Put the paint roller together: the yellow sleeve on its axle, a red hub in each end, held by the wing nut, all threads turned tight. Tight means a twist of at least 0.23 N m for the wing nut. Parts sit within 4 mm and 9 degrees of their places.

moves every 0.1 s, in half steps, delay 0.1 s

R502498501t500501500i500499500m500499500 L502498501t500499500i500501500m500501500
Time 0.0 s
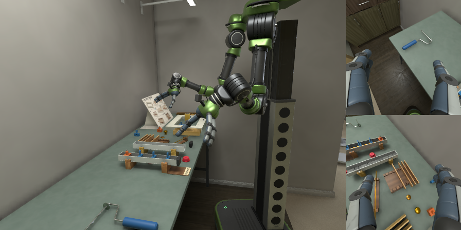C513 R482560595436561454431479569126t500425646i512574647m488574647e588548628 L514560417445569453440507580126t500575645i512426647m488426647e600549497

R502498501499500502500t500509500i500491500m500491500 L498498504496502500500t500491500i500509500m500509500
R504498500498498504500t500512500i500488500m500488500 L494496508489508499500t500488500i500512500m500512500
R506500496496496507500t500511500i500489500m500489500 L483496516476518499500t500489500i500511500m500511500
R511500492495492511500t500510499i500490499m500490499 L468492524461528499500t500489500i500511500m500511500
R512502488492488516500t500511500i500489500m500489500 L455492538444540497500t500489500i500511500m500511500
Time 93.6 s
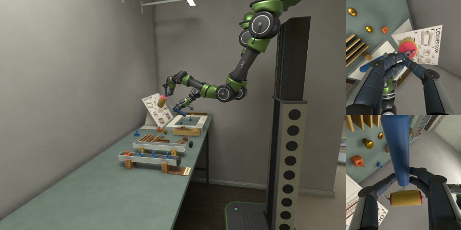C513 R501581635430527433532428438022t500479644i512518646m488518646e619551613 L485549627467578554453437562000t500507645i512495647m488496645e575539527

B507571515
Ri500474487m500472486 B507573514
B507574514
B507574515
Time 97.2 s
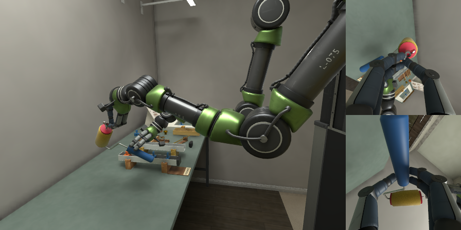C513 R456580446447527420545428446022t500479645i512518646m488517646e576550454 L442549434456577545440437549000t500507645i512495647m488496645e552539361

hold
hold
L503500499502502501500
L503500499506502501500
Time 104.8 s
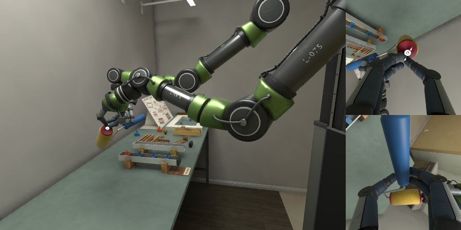C513 R447559469539569439546428448022t500479645i512518646m488517646e518514470 L437550438455573552415483451000t500511646i512494647m488494645e548533371

L505500498496512509500t500513499m500488501
R501496498 L504498497497506505500t500508500
R503498499500500500500 Lt500501500i500496500
hold
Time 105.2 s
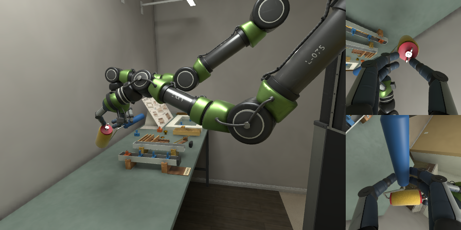C513 R447558469540569440546428448022t500479645i512518646m488517646e517513470 L438550438456573552413478457023t500522645i512482647m488483646e548534370

hold
R504496497
hold
L505494494
L510488489
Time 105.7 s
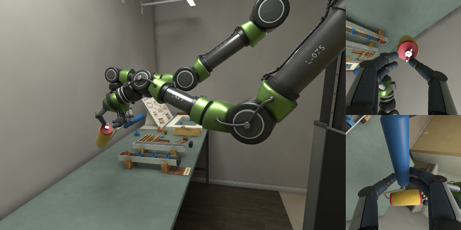C513 R447558469540569440546428447022t500479645i512518646m488517646e517513470 L438550438455573552413477457022t500520646i512481647m488481646e548534370

L510486476
L505490458501502498500
R506500496497502501500 L502496454508492493500
R509504495496506505500 L500498464519476480500
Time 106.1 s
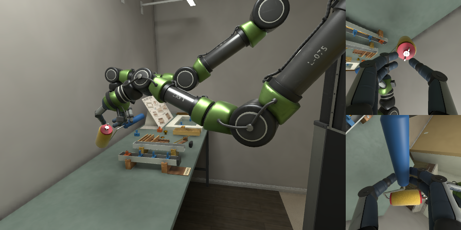C513 R447558469540569440546428448022t500479645i512518646m488517646e517513470 L438548434456573553412478457022t500520646i512481647m488481646e549535368

R515510492493512510500 L501498480531452464500
R520514490489516513500 L502498492544428446500
R526518488488520516500 L504498497553410433500
R528520485485522517500 L505498498558400426500
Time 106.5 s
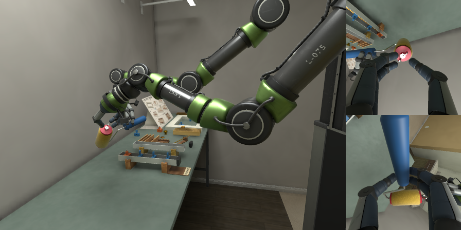C513 R449561468533568435546428447022t500479645i512518646m488517646e521518470 L438549431457572554426506433022t500520646i512481647m488481646e547534369

R527520482485524517500 L505498498559398424500
R525520481485524517500 L504498495559396424500
R524520478485524517500 L504498495560396423500
R522522477485522517500 L505498494560396423500
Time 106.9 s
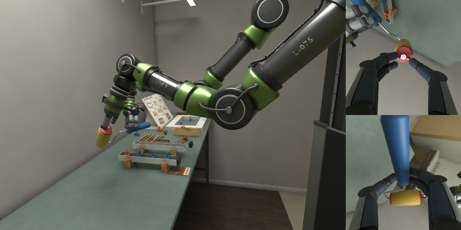C513 R452564465517565426545428447022t500479645i512518646m488517646e531528470 L438549432456572554484553417022t500520646i512481647m488481646e538526373

R522522477485522517500 L504498495560398423500
R520522478485522517500 L504496495560398423500
R520522478485524517500 L504496495562398424500
R519522476485524517500 L504498495563398422500
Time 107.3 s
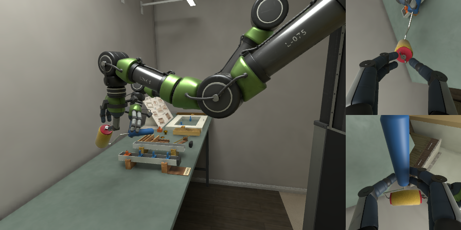C513 R455569461499559419545428447022t500479645i512518646m488517646e544537467 L439549432456572553559568457022t500520646i512481647m488481646e529517372

R517522475485524517500 L504498497563398422500
R513522473485524517500 L504496497563398422500
R511522472487524518500 L505496498563398422500
R511522472487524518500 L505496498565396423500
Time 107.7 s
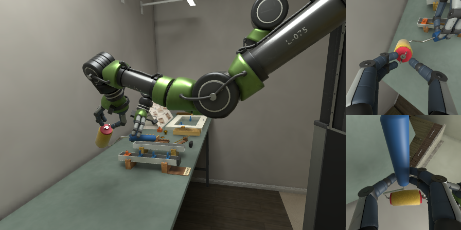C513 R456572457483552416545428446022t500479645i512518646m488517646e554543464 L438549432456572553590538522022t500520646i512481647m488481646e527518367

R511520472487524518500 L505496498565396423500
R510520471485522517500 L505498498565396423500
R508520470484522519500 L504496497564398424500
R506520470484524519500 L504498497564398424500
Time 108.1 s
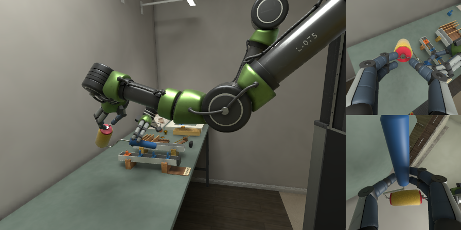C513 R457576453469544416545428446022t500479645i512518646m488517646e562547461 L438548432456573552571492570022t500520646i512481647m488481646e530523362

R504520469486524520500 L503498499566398425500
R502520468487524518500 L503498499566396425500
R502518470488522516500 L504496497560404432500
R500514473488518514500 L504496497551418441500
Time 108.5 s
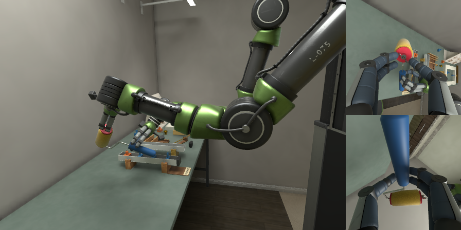C513 R457579449455534418545429446022t500479645i512518646m488517646e571549457 L438548432457573552510446584022t500520646i512481647m488481646e540532359

R500508482492514512500 L504494497538440459500
R501504489495508506500 L503496499
L502496501512484490500
hold
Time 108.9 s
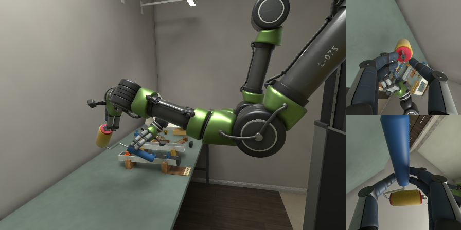C513 R456580446447527420545429446022t500479645i512518646m488517646e576550455 L438548432456573553471433568022t500520646i512481647m488481646e546537359

hold
hold
L501502503
L496508507
L494514513
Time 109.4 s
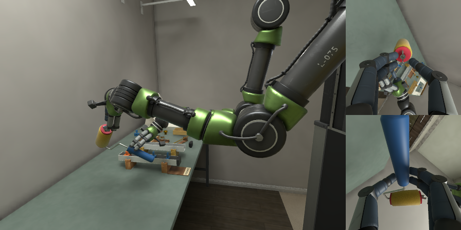C513 R456581446447527420545428446022t500479645i512518646m488517646e576550454 L438548432456572553469432567022t500520646i512481647m488481646e547537359

L491518513t500496500i500504500m500504500
L492518512t500495500i500505500m500505500
L494512508498504504500t500495500i500505500
R504494502503496499500 L497506505488518514500t500495500i500505500m500505500
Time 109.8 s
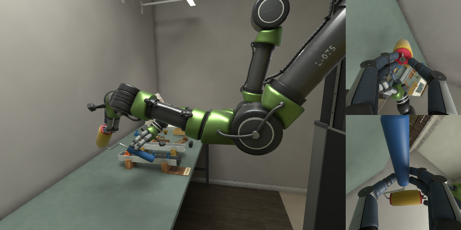C513 R456581446447527420544428446022t500479645i512518646m488517646e576550454 L437551434457573553469432567017t500518646i512483647m488484647e545536360

R505490509506492496500 L501502503478536527500t500497499i500502499m500502499
R505484516509486491500 L503500499463562544500t500487494i500510496m500510496
R506482521511482487500 L504500497451582559500t500477488i500518492m500518492
R502478523512480486500 L504498497443594570500t500474486i500522490m500520491
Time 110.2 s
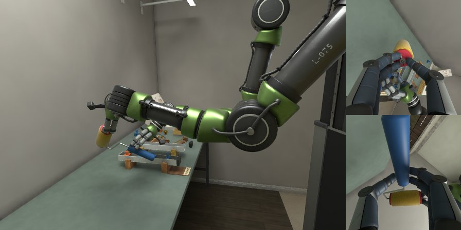C513 R457580448452532418545429446022t500479645i512518646m488517646e573550456 L436552435456573553497440580006t500512644i512487646m488490645e540532360

R503478526514480485500 L503498499442600574500t500473484i500526487m500520490
R503478526514478485500 L504496497439604575500t500475485i500525488m500518491
R503476526514478485500 L504496497439604575500t500477486i500524488m500516492
R501476525512478486500 L504496495437604574500t500478487i500523489
